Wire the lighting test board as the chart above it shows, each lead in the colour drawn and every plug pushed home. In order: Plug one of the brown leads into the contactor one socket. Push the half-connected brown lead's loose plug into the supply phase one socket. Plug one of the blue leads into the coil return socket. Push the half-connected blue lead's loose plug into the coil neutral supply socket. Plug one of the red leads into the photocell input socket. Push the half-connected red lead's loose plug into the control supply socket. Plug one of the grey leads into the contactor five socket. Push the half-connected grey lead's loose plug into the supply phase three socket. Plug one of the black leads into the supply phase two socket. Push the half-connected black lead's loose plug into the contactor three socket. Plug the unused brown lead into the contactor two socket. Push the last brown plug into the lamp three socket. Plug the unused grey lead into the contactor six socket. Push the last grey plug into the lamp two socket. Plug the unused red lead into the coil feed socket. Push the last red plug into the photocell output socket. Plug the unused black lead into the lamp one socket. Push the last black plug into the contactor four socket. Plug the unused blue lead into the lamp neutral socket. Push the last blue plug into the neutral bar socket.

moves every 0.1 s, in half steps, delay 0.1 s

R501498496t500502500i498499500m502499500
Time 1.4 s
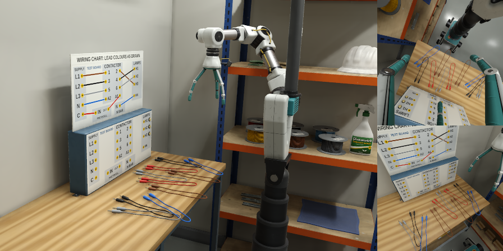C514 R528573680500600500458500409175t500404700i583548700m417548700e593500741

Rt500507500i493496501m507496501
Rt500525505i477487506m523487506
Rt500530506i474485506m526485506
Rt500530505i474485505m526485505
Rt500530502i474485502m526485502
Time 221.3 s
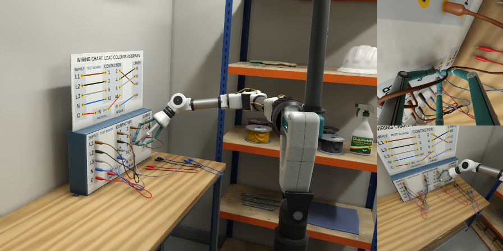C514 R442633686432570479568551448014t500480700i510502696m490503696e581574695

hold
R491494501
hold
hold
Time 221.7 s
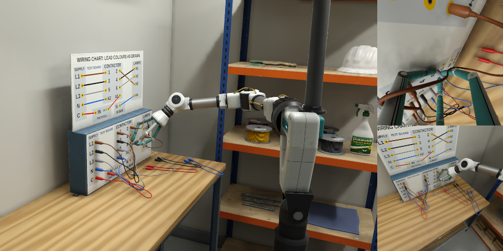C514 R440633687432570479568551448015t500481699i510505696m490505696e579574695

hold
hold
hold
hold
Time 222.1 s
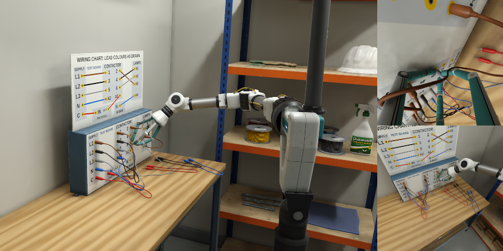C514 R440633687432570479568551448015t500481699i510505696m490505696e579574695

R503496497t500498500i509506503m491506503
R508498495t500497500i511508504m489507504
R511498493t500497500i512508504m487508504
R514498490i506503501m495503501
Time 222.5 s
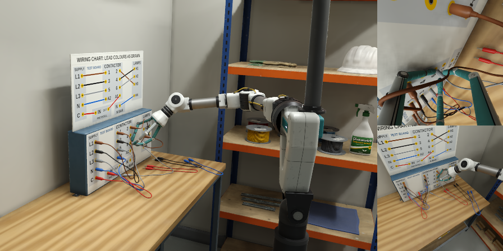C514 R440633687432570479568551448029t500479699i518511700m482511700e579574695

R517500489500502500500t500499500i500499499m501499499
R519500488501506498500i498498499m503498499
R520502486499508497500t500504499i494496498m506496498
R521502484499510497500t500510497i488493496m511493496
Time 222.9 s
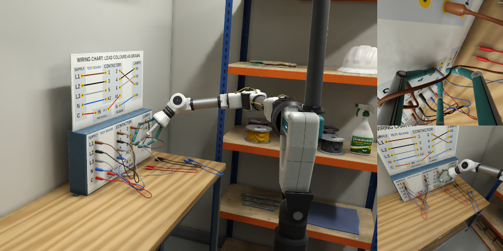C514 R442633686431570480568551447033t500477699i520512699m480511699e581573696

R517502489t500515496i482490494m517490494
R512500491499504497500t500509498i490494497m510495497
Rt500503500i499500501m501500501
Rt500502501i502502502m498502502
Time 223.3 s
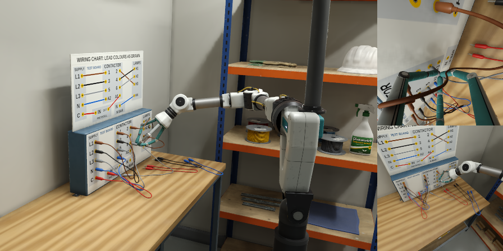C514 R445634685431570483566550444003t500488697i505503695m494503695e584573696

Rt500501501i503502502m497502502
Rt500500501i503501502m497502502
R498502493i503501502m497502502
R499504491
Rt500500501i502501501m498501501
R499504491t500500501
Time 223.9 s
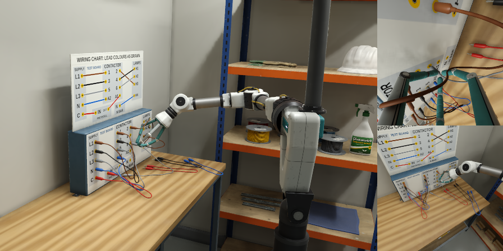C514 R445633685431571483566550443012t500487698i510506698m490506698e584573696

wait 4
Rt500501500
Ri498499501m502499501
Ri489494497m511494497
hold
hold
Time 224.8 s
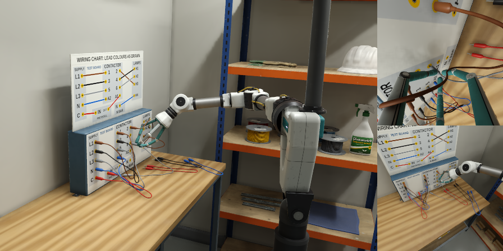C514 R445633685431570483565550443010t500485699i508505699m491505699e584573696

hold
hold
hold
hold
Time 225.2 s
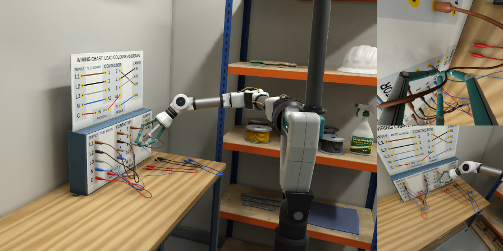C514 R445633685431570483565550443007t500484699i506503698m494503698e584573696

hold
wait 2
R491504497
R483502500
R475502504
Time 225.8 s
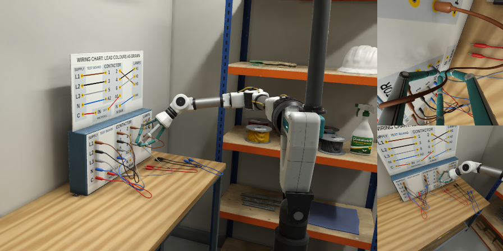C514 R444633685431570483566550443005t500486699i505504698m494504698e583573696

R471502504
R475504504i493494497m508493497
Ri489488495m512487495
Ri485481492m514481493
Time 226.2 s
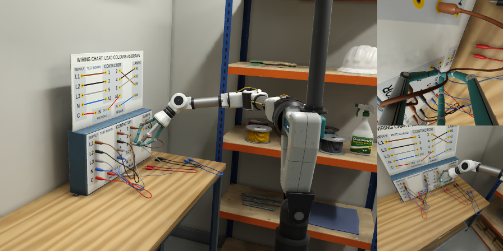C514 R443633685432571482566549444007t500487699i504507698m495507698e581573695

Ri486478492m513478493
R480504501i487476490m512475491
Ri487474489m513473489
hold
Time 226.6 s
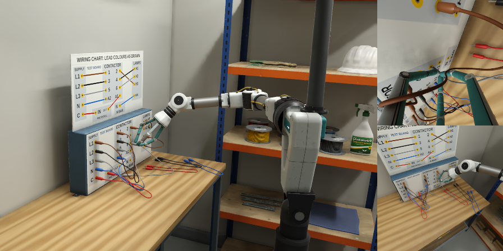C514 R444633685432571482567549444005t500484699i505503697m495503698e581573695

hold
Ri492505500m508505499
Ri487510499m514510498
Ri482511498m519511496
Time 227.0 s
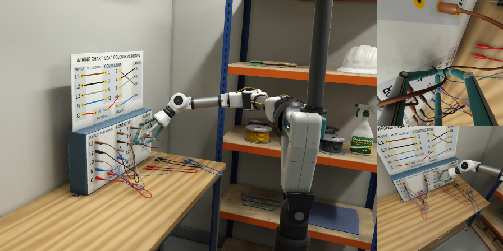C514 R442633686432571482566550444007t500484699i507499697m493499697e580573695

Ri477508494m525507493
Ri472503491m529503490
Ri496501499m505501499
R495512490t500493500i514504501m487504501
R500512487t500492500i516505501m485505501
